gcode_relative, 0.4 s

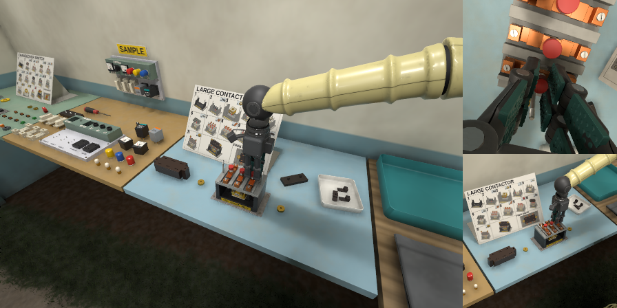R 624 101 137, 0 0 -100, 99 -14 0, 13. Base. Camera 134 25 579, 76 23 -60, 29 -96 0

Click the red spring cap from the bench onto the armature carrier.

G91 G1 X0.3 Y-0.1 Z0.0 A0.2 B0.0 C0.0 S53.3
